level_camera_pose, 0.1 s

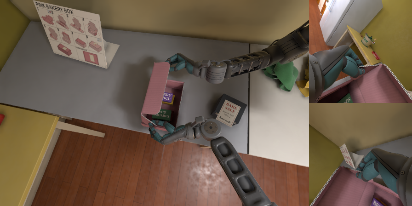R -5 571 361, -95 23 -22, -20 11 97, 0, tips 16 36 124, 21 49 124, 5 51 125, -12 56 121. L -58 574 100, -77 25 59, 59 -10 80, 0, tips 16 -39 124, 20 -51 125, 4 -54 125, -13 -61 121. Base. Camera 1545, -8 95 31, 100 9 0
R499643340405523478480511597000t500500500i500500500m500500500r500500500 L485643275423525559559490580000t500500500i500500500m500500500r500500500 B500500500

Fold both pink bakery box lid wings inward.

R501645335404525490492509599000t500513495i499494497m500493496 L489646279417527549549493587000t501487495i500508496m501505497
